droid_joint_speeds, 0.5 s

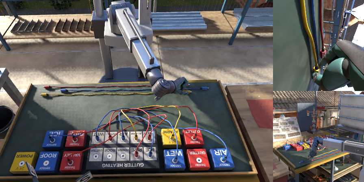R joints -15 88 206 58 -103 -168, 633 350 29, 16 78 -60, -98 18 -3, 0, tips 14 41 121, 16 63 122, 7 33 71, -8 28 65, -17 31 56. Torso joints 575. Base. Camera 1295 37 849, -64 3 -77, 6 100 0

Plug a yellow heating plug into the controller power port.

[0.01, 0.04, -0.002, 0.01, -0.03, 0.03, 0.99, -0.006, -0.037, 0.025, -0.008, 0.038, 0.022, 0.000, 0.000, 0.000, 0.000, 0.000, -0.002, -0.001, 0.002, -0.001, 0.000, 0.000, 0.000, 0.000]
